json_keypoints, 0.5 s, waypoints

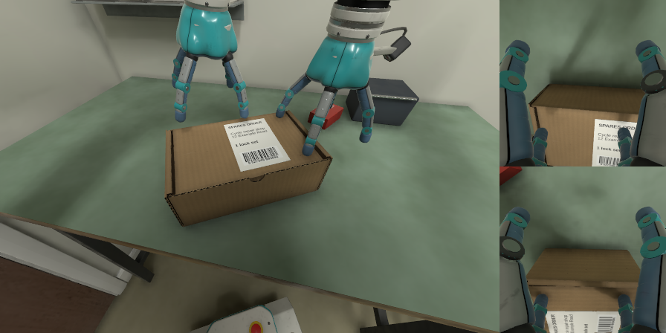R 383 -214 888, 4 0 -100, -72 69 -3, 126, tips 0 -73 123, 73 0 123, 0 74 123, -72 0 123. L 481 -39 914, 10 12 -99, 73 -69 -1, 126, tips 0 73 123, 73 0 123, 0 -73 123, -73 0 123. Base. Head -16 46. Camera 154 -22 1064, 67 -19 -72, -27 -96 0
{"right": {"points": [378.2, -213.6, 1008.0, 435.6, -264.1, 890.2, 330.0, -163.3, 885.9], "thumb": [0.0, -72.6, 122.8], "index": [73.0, 0.0, 122.9], "middle": [0.0, 73.5, 122.6], "ring": [-72.4, 0.0, 122.6]}, "left": {"points": [468.3, -53.7, 1032.7, 533.7, -89.1, 913.5, 427.6, 11.3, 915.0], "thumb": [0.0, 73.0, 122.8], "index": [73.1, 0.0, 123.2], "middle": [0.0, -73.1, 122.6], "ring": [-72.9, 0.0, 122.9]}, "base": [0.0, 0.0, 0.000], "head": [-0.278, 0.804]}

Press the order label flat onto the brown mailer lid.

{"right": {"points": [377.8, -213.1, 1002.6, 435.1, -264.1, 884.9, 329.8, -163.1, 880.5], "thumb": [0.0, -72.0, 122.9], "index": [72.9, 0.0, 122.9], "middle": [0.0, 71.8, 123.5], "ring": [-72.1, 0.0, 122.8]}, "left": {"points": [467.4, -53.3, 1026.4, 533.9, -89.0, 907.9, 427.7, 11.4, 908.2], "thumb": [0.0, 72.3, 122.8], "index": [72.4, 0.0, 123.3], "middle": [0.0, -72.5, 122.7], "ring": [-72.5, 0.0, 123.0]}, "base": [-0.1, 0.0, 0.000], "head": [-0.276, 0.804]}
